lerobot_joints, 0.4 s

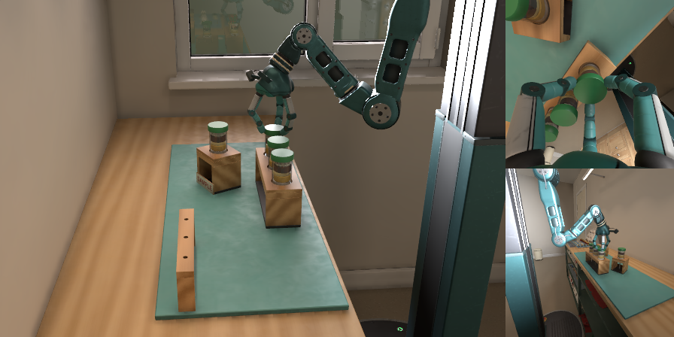R joints 22 2 135 19 -100 160, 381 -85 190, 0 0 -100, -99 -12 0, 48, tips 0 -32 151, 29 17 151, -28 16 152. Torso joints 801. Base. Camera 599 1333 703, -10 -91 -40, -99 11 0
{"j1.pos": 22.2, "j2.pos": 1.6, "j3.pos": 135.0, "j4.pos": 18.7, "j5.pos": -100.1, "j6.pos": 160.3, "grip.pos": 33, "thumb_x.pos": 0.0, "thumb_y.pos": -32.1, "thumb_z.pos": 151.3, "index_x.pos": 29.0, "index_y.pos": 16.7, "index_z.pos": 151.4, "middle_x.pos": -27.6, "middle_y.pos": 16.0, "middle_z.pos": 151.7, "t1.pos": 800.8, "forward.pos": 0.0, "left.pos": 0.0, "turn_left.pos": 0.0}

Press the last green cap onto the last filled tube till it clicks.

{"j1.pos": 22.4, "j2.pos": 1.1, "j3.pos": 135.0, "j4.pos": 18.8, "j5.pos": -99.8, "j6.pos": 160.1, "grip.pos": 23, "thumb_x.pos": 0.0, "thumb_y.pos": -29.7, "thumb_z.pos": 150.3, "index_x.pos": 24.5, "index_y.pos": 14.3, "index_z.pos": 150.4, "middle_x.pos": -23.6, "middle_y.pos": 13.4, "middle_z.pos": 150.2, "t1.pos": 800.9, "forward.pos": 0.0, "left.pos": 0.0, "turn_left.pos": 0.0}
